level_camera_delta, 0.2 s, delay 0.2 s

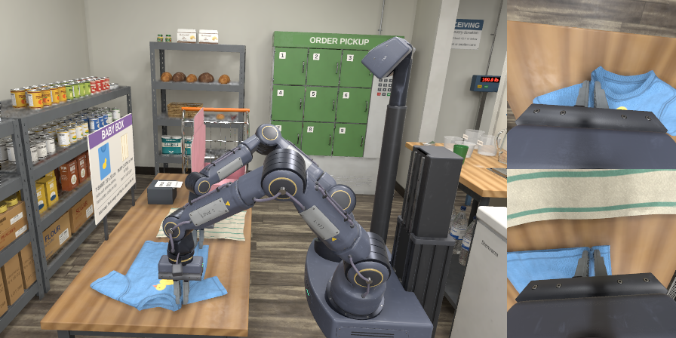R -168 651 1182, 0 100 0, 100 0 0, 9. L -170 652 881, 0 100 0, -100 0 1, 9. Base. Camera 666, 1 30 95, 100 -4 0

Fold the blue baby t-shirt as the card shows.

R500502500500500500497 L500501500500500500497 B500500500
